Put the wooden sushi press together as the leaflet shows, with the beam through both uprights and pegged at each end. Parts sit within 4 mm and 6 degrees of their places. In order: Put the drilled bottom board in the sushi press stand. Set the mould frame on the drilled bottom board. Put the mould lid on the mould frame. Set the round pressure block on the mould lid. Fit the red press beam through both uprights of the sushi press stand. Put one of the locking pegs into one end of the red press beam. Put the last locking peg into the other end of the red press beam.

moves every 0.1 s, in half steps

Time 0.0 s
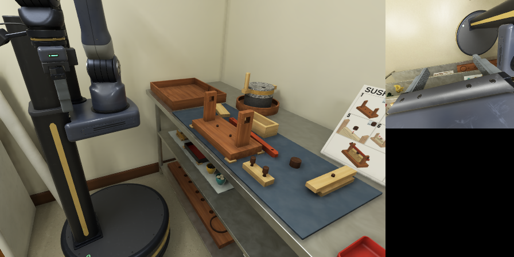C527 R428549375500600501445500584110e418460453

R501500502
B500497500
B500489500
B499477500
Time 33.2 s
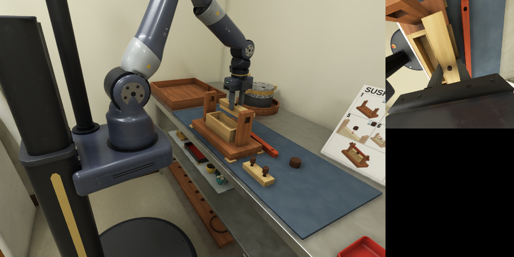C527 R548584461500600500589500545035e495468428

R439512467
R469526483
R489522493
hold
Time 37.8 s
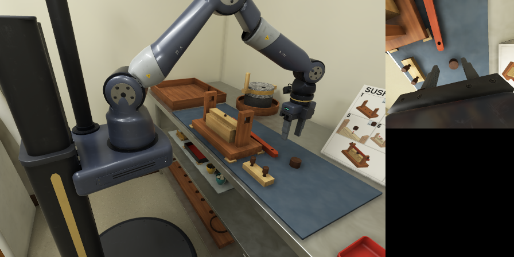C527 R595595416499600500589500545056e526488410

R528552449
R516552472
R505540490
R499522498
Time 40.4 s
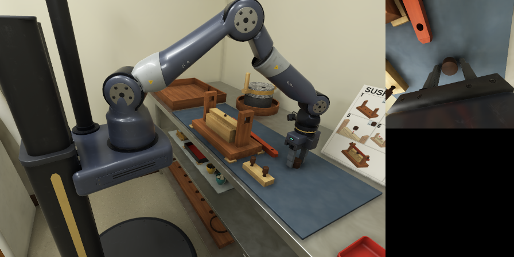C527 R599616409500600500589500545046e536501407

R497498499500500500460
R497498499500500500463
hold
hold
hold
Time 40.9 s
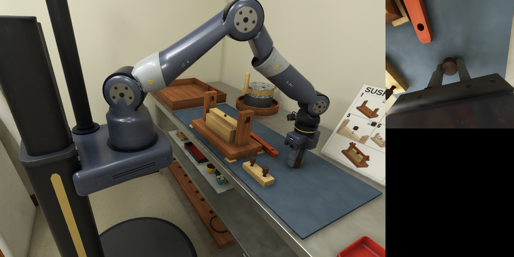C527 R599616409499600500589500545035e536501407

R499478503
R493456511
R478450535
R461454561
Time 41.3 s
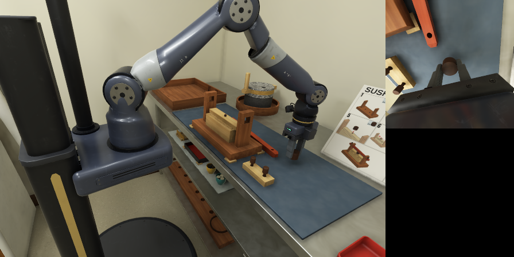C527 R597609412500600500589500545035e532496409

R451458581
R446464587
R444468587
R444468587
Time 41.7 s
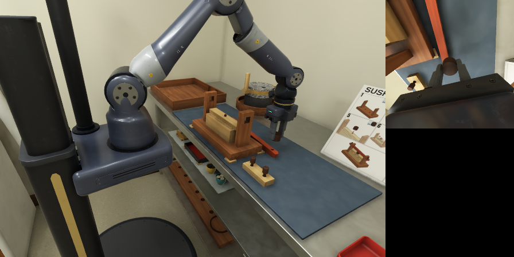C527 R584601433500600500589500545035e524487418

R445466589
R446466587
R446468587
R444466586
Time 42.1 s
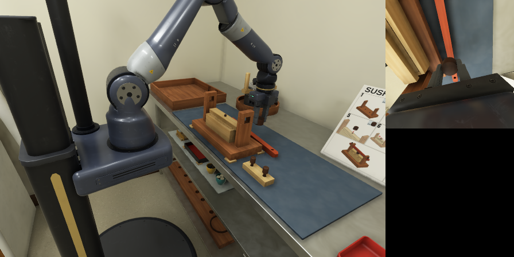C527 R572594452500600499589501545035e515480427

R436464575
R424462564
R414460532
R406460501
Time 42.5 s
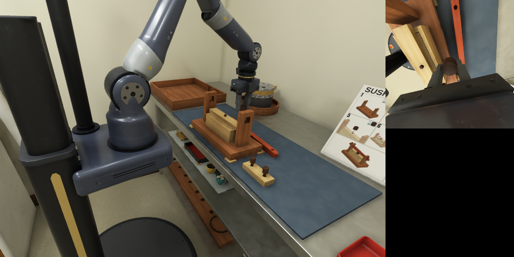C527 R556586463500600499589500545035e502473431

R407466473
R414476463
R441500469
R469520483
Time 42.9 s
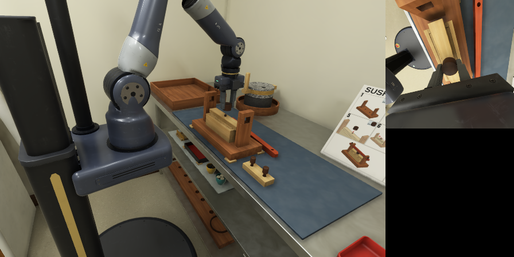C527 R540583457500600500589500545035e490465425

R489520493
hold
hold
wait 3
R501500497
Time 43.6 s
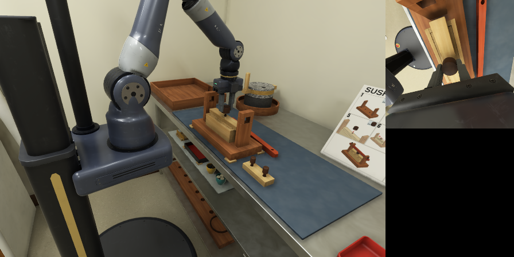C527 R539585456500600500589501545035e490465425

hold
hold
hold
R500506500
R500514500
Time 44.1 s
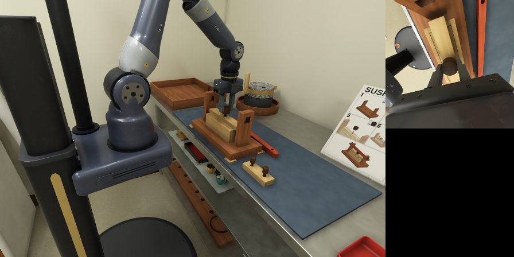C527 R540586456500600500589500545035e491466425

R499516498
R499512498
R499512498
R499512498
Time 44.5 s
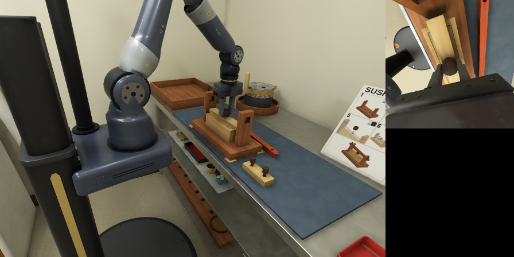C527 R540589456500600500589501545035e493467427

R499508498
hold
hold
R499500498498500501515
hold
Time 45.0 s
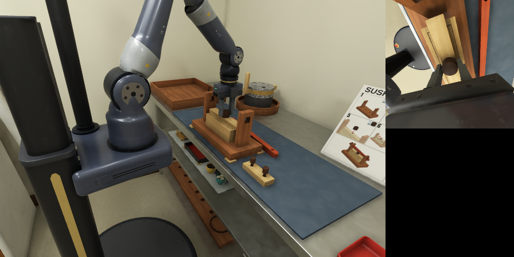C527 R540590456499600499589501545042e493467427

R500500500500500500500
hold
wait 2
R499478498
R502456499500500500487
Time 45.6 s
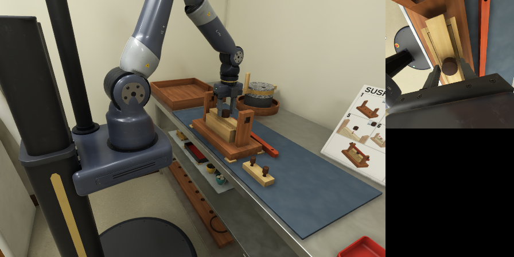C527 R540588456499600499589501545050e493467427

R514440506
R532442515
R557472526
R578510534
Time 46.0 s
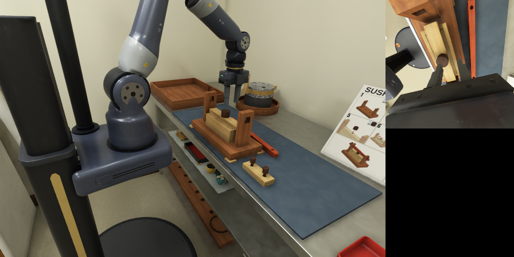C527 R547578460499600499589501545037e492466426

R589536522502502499500
R588544499
R577544465502504499500
R564542437500506500500
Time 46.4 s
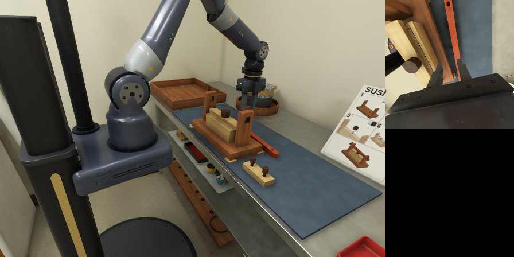C527 R565587460499600500590501543037e507475430

R555540417499506498500
R545538412501506497500
R542536409499506498500
R541536411500506500500
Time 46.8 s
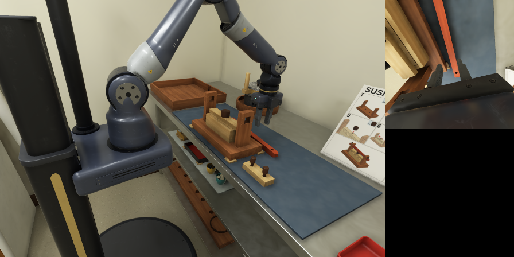C527 R576595442499600500592501539037e516481423

R538538416500506500500
R534538424
R522540451499502498500
R510536478
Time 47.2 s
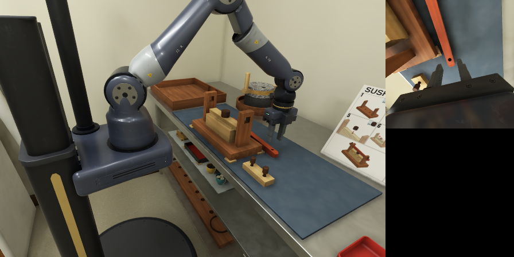C527 R584604427499600500593501536037e524487416

R502522493
hold
R497498499
hold
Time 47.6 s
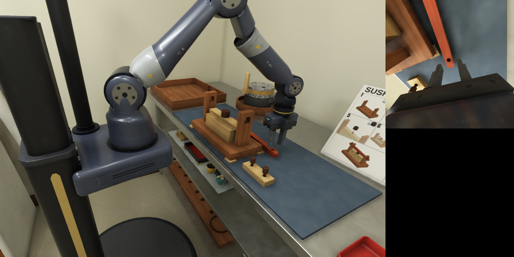C527 R584607426500600500593500536037e525488416

hold
hold
R498498501
R496498501
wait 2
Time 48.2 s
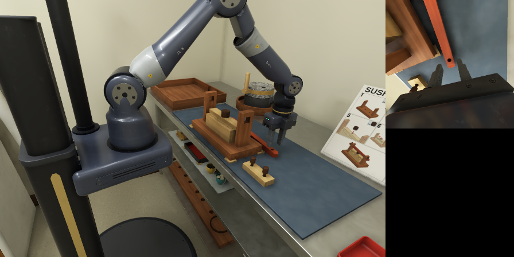C527 R584607426500600500593500536037e525488416

hold
R500512500
R498524501
R497532499
R497534499
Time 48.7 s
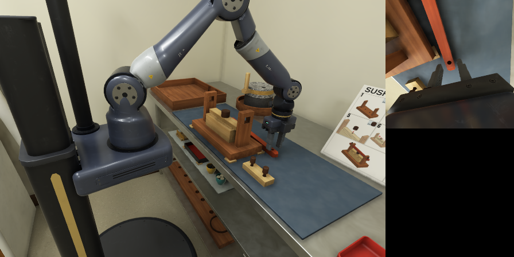C527 R584611426500600500593500536037e527490416

R499534498
R500526500
R497514499
hold
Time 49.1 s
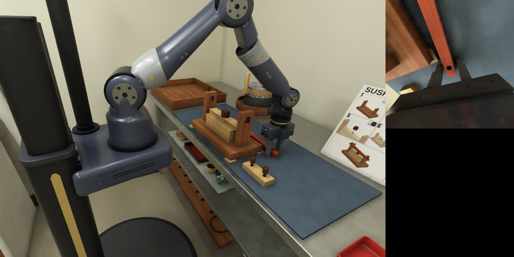C527 R584617426500600500593500536037e530494416

hold
R498498501500500500463
hold
hold
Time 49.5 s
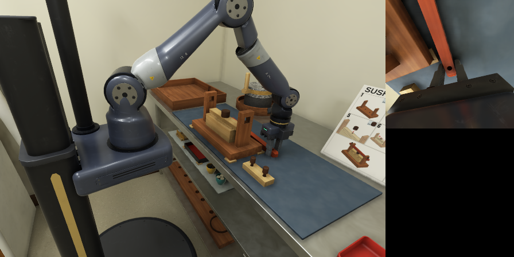C527 R583617426500600500593500536023e530494417

hold
R499500498
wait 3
R499480498
R503460491
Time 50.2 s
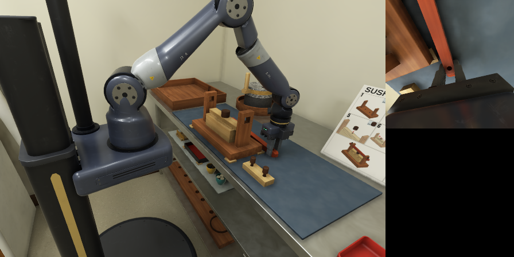C527 R584616426500600500593500536022e529493416

R512450467500500500500
R525454441500498500500
R534460422
R539462412500496500500
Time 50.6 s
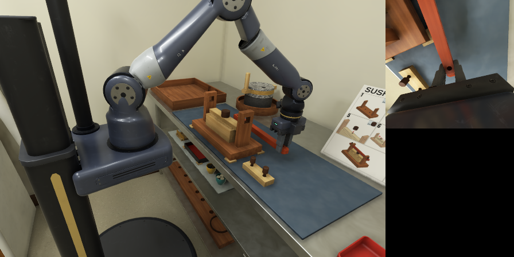C527 R589606415500600499593500537022e527490410

R538468410
R538468410500496500500
R537468412
R538466410500496500500
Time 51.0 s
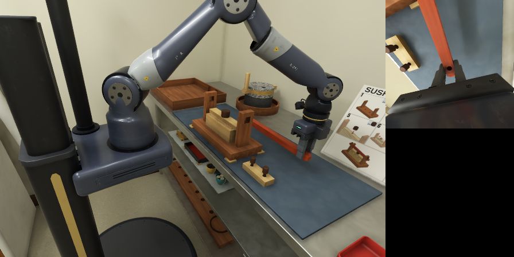C527 R598600395500600499592501540022e529492400

R538468410
R539468412502498499500
R537468412502496499500
R536468410500496500500
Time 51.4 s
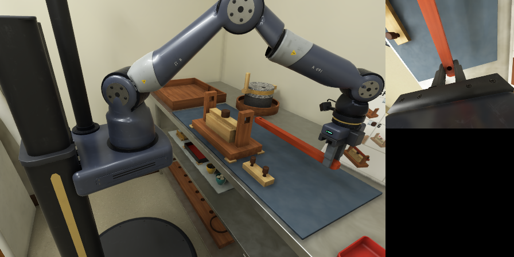C527 R606593376500600500590500543022e532497390

R528466411500496500500
R513462412
R480460420500498500500
R450460436
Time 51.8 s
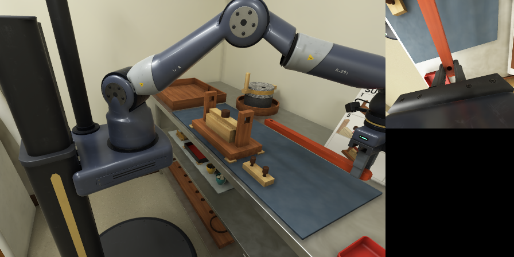C527 R609586357499600500589501545022e532501381

R427464456
R420476473
R439498488
R467518496
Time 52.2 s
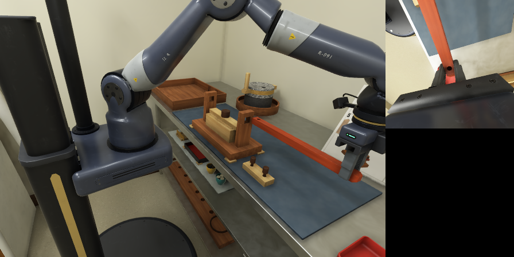C527 R595581350500600500589500545022e522489379

R487518500
hold
hold
hold
R494498508
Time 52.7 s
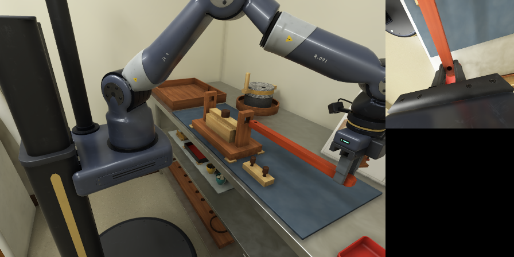C527 R593584350499600500589501545022e522489378

R492498515
R490498520503500501500
R488498521
R488498521
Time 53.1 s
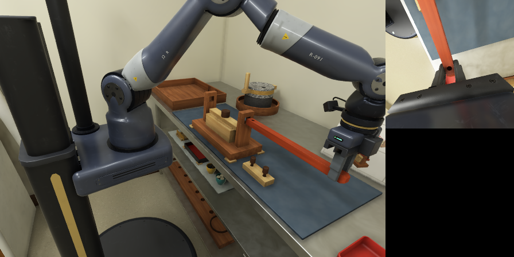C527 R591584353499600500589501545022e521488380

R487496523
R483498533
R478498541
R471498554
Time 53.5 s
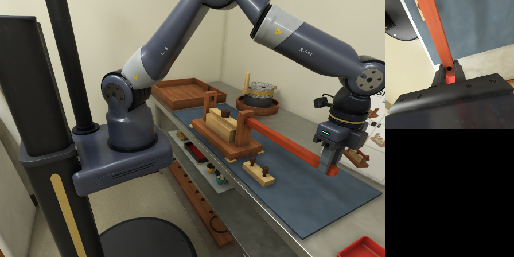C527 R588584360499600500589501545022e519484383

R466496564
R466498570
R464498571
R464498571
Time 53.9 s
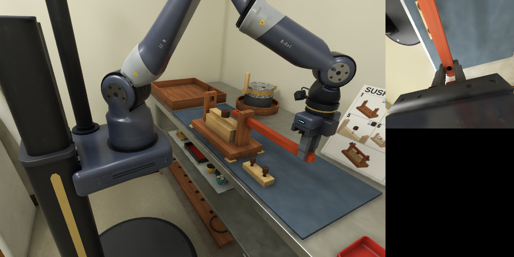C527 R581584374499600500589501545022e514477391

R464498571
R465498568
R463498569
R463498569
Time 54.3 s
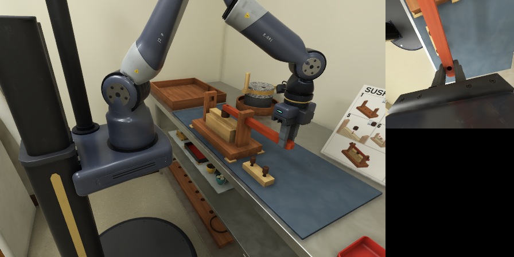C527 R573584389499600500589501545022e508472398

R463498569
R465498568
R468498563
R474498550
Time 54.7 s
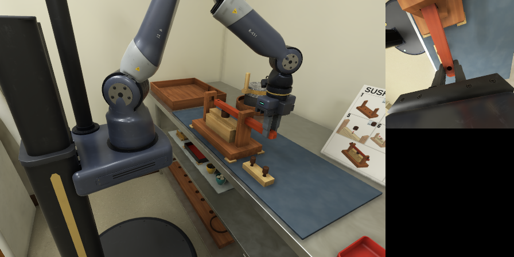C527 R566584404499600500589501545022e503469404

R480498536
R485498526
R487498525
R486498528
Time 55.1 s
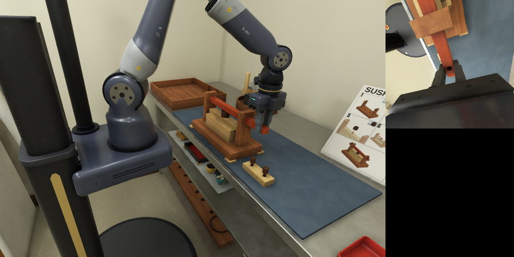C527 R563584410499600500589501545022e501468407

R484500528
R485500530
R485498530
R483498531
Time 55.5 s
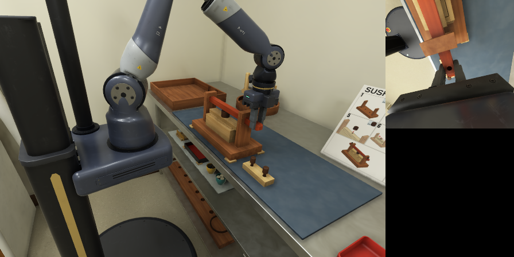C527 R559584417499600500589501545022e499467409

R483498531
R487500525
R490500516
R494500508
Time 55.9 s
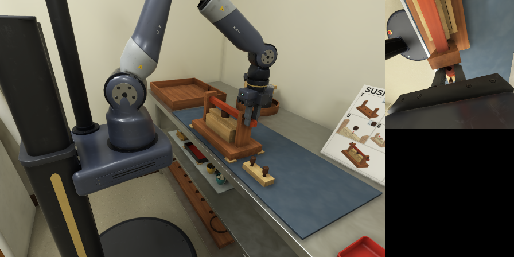C527 R557584422499600500589501545022e498466412

hold
hold
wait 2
R497500499500500500514
hold
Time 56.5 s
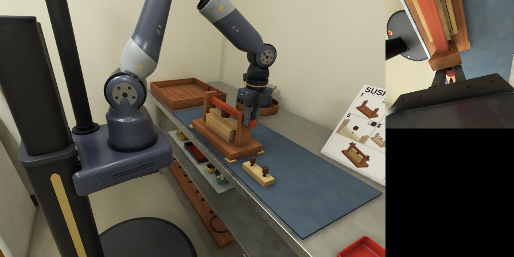C527 R556584423499600500589501545025e497466412

hold
hold
hold
hold
R500476500
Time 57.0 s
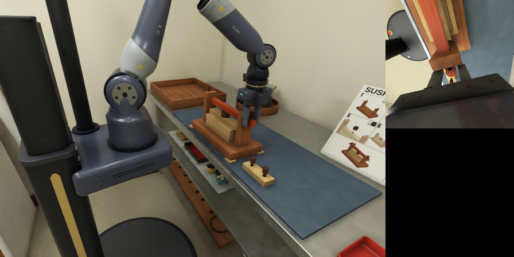C527 R556584423499600500589501545036e497466412

R501456496500500500504
R507460468
R514480439
R517508417
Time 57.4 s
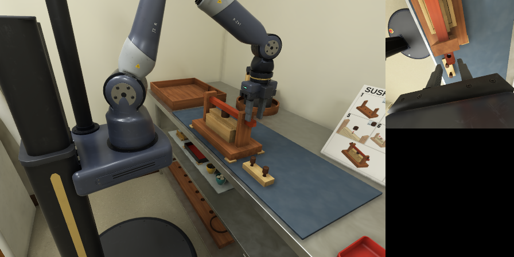C527 R558577416499600500589501545040e494464409

R519530403
R520542401
R522546405
R516556421
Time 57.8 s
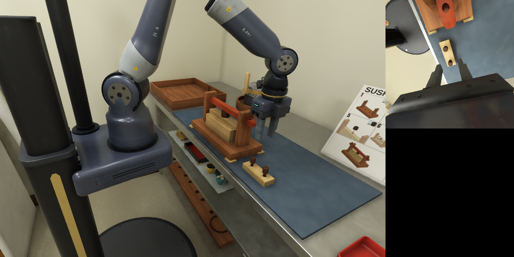C527 R563585396499600501589501545040e502468400

R511566442
R505560471
R503548489
R499526498
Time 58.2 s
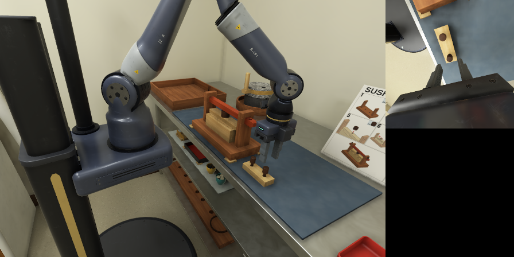C527 R564598388499600501589501545040e511475396

R497508499
R498498501499500498500
hold
hold
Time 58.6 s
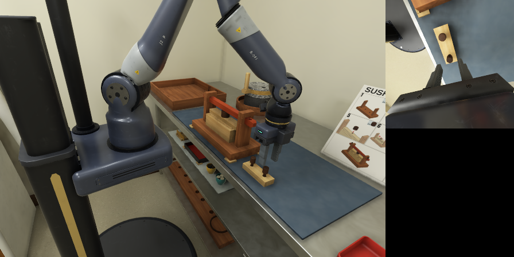C527 R564599387499600500589500545040e511475396

R500510500
R500524500
R500532500
R498532501
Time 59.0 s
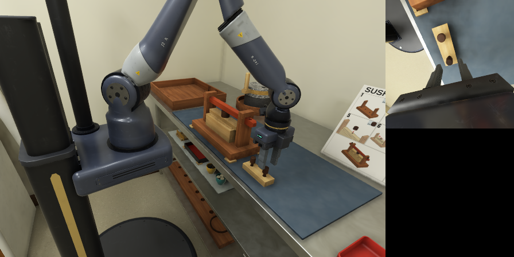C527 R564603387499600500589501545040e514477395

R498528501
R498522501
R498512501
hold
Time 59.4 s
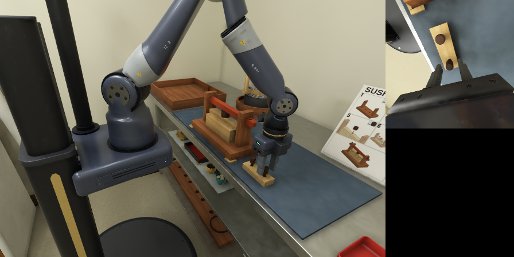C527 R564608388499600500589501545040e517480395

R499500498
R499500498500500500460
hold
hold
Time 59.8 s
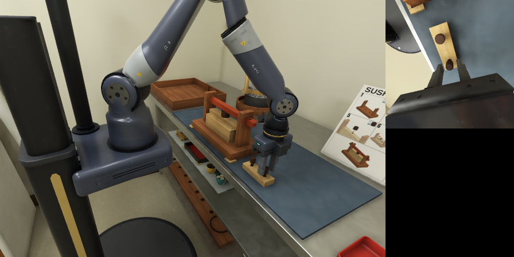C527 R564608387499600500589501545035e517480395

hold
hold
hold
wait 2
R498476501
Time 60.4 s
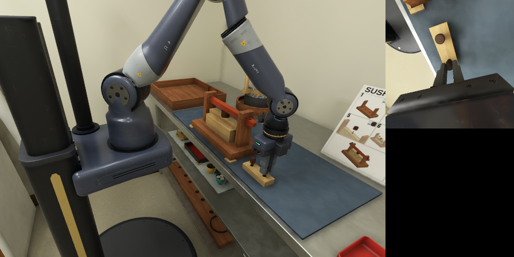C527 R564608387499600500589501545017e517480395

R499452503
R498432507
R496420514
R492416532
